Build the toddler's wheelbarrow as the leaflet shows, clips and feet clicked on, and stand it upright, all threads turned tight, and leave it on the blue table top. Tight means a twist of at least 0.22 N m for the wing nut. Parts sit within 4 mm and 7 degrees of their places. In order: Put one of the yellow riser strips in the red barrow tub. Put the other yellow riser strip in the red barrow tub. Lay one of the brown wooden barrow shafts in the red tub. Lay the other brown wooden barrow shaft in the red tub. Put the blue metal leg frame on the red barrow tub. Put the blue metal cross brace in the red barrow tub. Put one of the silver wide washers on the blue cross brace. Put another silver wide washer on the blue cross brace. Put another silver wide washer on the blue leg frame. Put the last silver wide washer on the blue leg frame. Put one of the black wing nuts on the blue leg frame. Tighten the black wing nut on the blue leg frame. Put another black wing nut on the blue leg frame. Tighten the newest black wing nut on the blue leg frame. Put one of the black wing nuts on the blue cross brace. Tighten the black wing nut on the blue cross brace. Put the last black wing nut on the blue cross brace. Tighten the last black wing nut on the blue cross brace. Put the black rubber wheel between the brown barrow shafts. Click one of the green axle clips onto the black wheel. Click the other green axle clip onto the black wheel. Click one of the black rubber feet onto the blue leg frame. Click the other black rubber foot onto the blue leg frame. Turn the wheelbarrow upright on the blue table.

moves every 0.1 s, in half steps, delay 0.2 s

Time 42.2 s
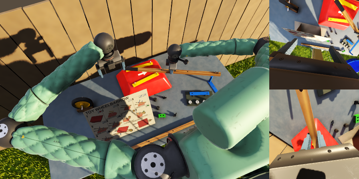C560 R546781446501600500492500400021e675715434 L461703394500600500594500535110e377666302

R376496473502456501500
R376494473502456501500
R387498474499460502500
R399504476499464502500
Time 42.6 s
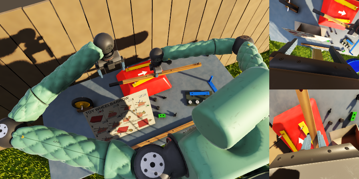C560 R519781440501600500526500404021e648718442 L461703394500600500594500535110e377666302

R438516485501478503500
R478524495502492501500
R503518499
R505504498
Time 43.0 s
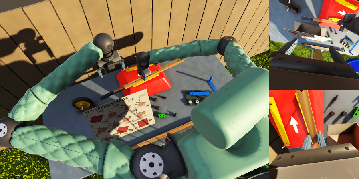C560 R501784436500600500547500412021e627719444 L461703394500600500594500535110e377665302

hold
hold
hold
hold
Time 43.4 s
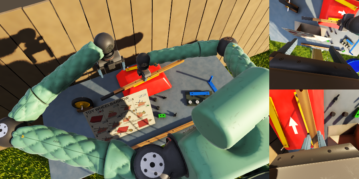C560 R501786436500600500547500411021e627720444 L461702394500600500594500535110e377665302

hold
R507496499
hold
hold
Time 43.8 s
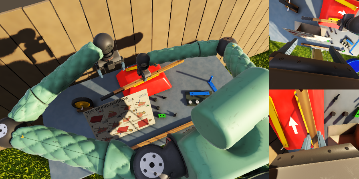C560 R501786436500600500546500411021e627720444 L461703394500600500594500535110e377666302

hold
hold
R496496512500498500500
R491498522
R492500520
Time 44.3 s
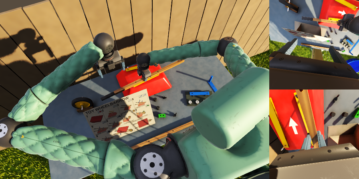C560 R501786436500600500546500411021e627720444 L461703394500600500594500535110e377666302

R495502513
R499506506
R502510501
hold
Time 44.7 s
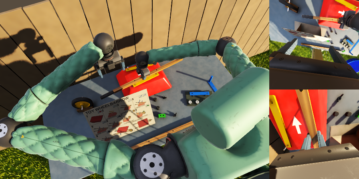C560 R499787440500600500547500412021e625720444 L461703394500600500594500535110e377666302

R503500499
hold
hold
R503504499
R504514497
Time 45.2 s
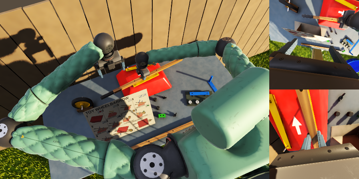C560 R499788441500600500547500412021e625721443 L461703394500600500594500535110e377665302

R504522497
R503524499
R501520498
R501516498
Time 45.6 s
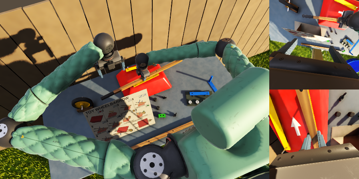C560 R499792441500600500547500412021e625722443 L461703394500600500594500535110e377666302

hold
R503500499
hold
hold
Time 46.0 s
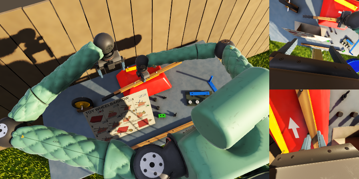C560 R499796440500600500547500412021e625724442 L461703394500600500594500535110e377665302

R503498499500500500517 L489500494
R503496499 L469504490
R503482499 L440510482
R501462498 L416516476
R501428498 L396520470
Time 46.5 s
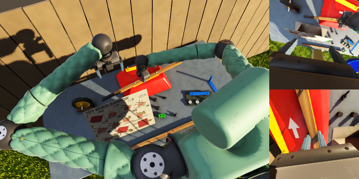C560 R499796441500600500547500412034e624724442 L458703393500600500594500535110e376666299

R503400495 L388522468e491514409
R506384489e498448517 L388520468
R508378480 L389520471
R511378463 L387522470
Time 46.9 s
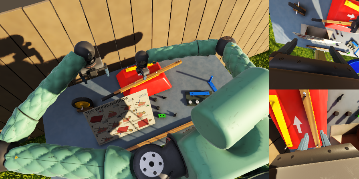C560 R499782440500600500547500412038e625718444 L437708387501600500594500535110e374670279

R515390442498502499500 L385526469
R520406420 L385522469
R524426402500504500500 L385522469
R530448387 L385522469
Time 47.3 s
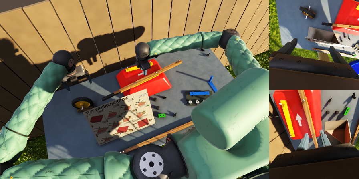C560 R501758433500600500547500412038e627707447 L412713381501600500594499535110e374673261

R530468383500504500500 L391524470
R529484380498504499500 L403532474
R531494376498504499500 L416542479
R530500374 L448542486
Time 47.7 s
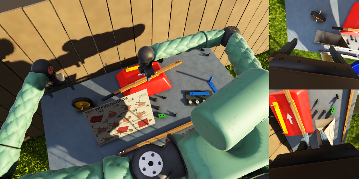C560 R506746411500600501545501411038e626704448 L388719374501600500594499535110e376675249

R530500374498504499500 L482534495
R531502372e448516495 L501518498
R531504376500504500500e442480503
R529516380500504500500e436482500
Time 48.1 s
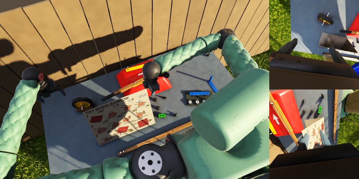C560 R512746385500600500542500409038e620708447 L375728371501600500594500535110e376676245

R528530382e433518490 L503496499
R526552391498502499500e440554480
R523572404498504499500e449572473
R520592427e471574473
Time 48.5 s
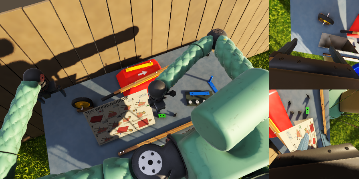C560 R518750359500600501540501408038e607707446 L375729371500600500594500535110e376676245

R515608445
R511616467
R508622480499500502500
R505624491
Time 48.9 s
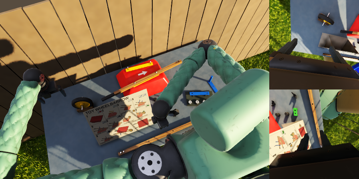C560 R522769343501600500538500408038e599722441 L375729372500600500594500535110e376676245

R504624497
R502618501
R503608499
R501580498
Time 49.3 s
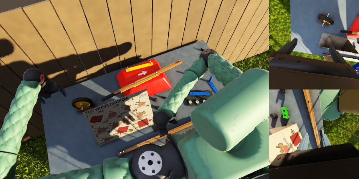C560 R523795341500600500538500408038e604737435 L375729372500600500594500535110e376676245

R503548499e502514492
R502520501
hold
hold
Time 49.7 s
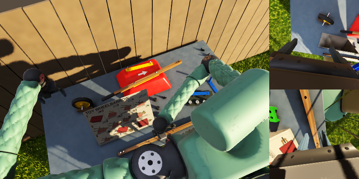C560 R523813341500600500538500408038e608744432 L375729371500600500594500535110e376676245

hold
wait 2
L505494498
L506492497
hold
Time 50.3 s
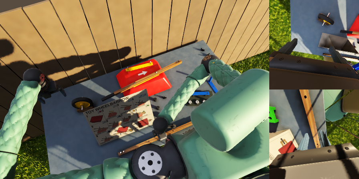C560 R523814341500600500538500408038e608744432 L375729372500600500594500535110e376676245

hold
hold
R503514499
R503530499
R503538499
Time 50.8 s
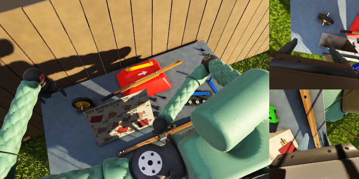C560 R523814341500600500538500408038e608744432 L376728371500600500594500535110e376676245

R500540500
R501534498
R503526499
R503512499
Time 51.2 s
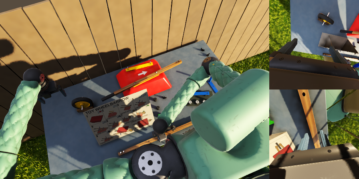C560 R522821341500600500538500408038e609747430 L376729371500600500594500535110e376676245

hold
R501498498
R501498498500500500462
hold
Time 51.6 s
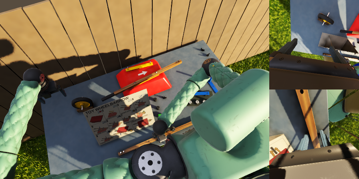C560 R523825341500600500538500408038e609749429 L376729371500600500594500535110e376676245

R503498499
hold
hold
hold
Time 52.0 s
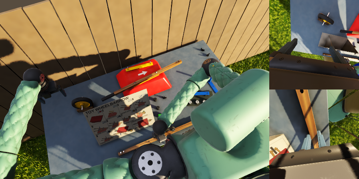C560 R522825341500600500538500408021e609749429 L376729371500600500594500535110e376676245

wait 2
R503480499
R503458499
R501422498
R501390498e478452525
R501362498e471438530
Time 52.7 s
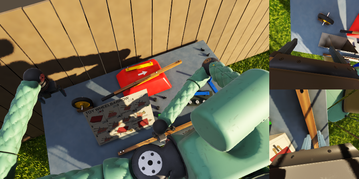C560 R523821341500600500538500408021e609748430 L376729371500600500594500535110e376676245

R503354499e470434532
R503352499e467436528
R501350498500500500500e465432527
R500350500500502500500e465428524
